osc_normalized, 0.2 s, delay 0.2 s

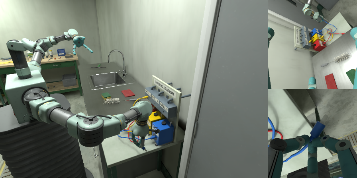R 437 -513 945, -8 6 -99, -97 -22 6, 0, tips 0 -14 145, 6 5 141, -2 2 146. L 445 195 1392, 2 -93 -38, -89 16 -43, 142, tips 0 82 147, 71 -41 147, -71 -41 147. Base. Camera 51 -1006 1580, 54 73 -42, 80 -60 -2

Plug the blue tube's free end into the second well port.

[0.089, 0.140, 0.186, -0.024, -0.032, 0.280, 0.64, 0.000, 0.000, 0.000, 0.000, 0.000, 0.000, 0.000, 0.000, 0.000, 0.000, 0.000, 0.000, 0.000, 0.000, 0.000, -1.00, 0.000, 0.000, 0.000, 0.000, 0.000, 0.000, 0.000, 0.000, 0.000, 0.000, 0.000, 0.000]
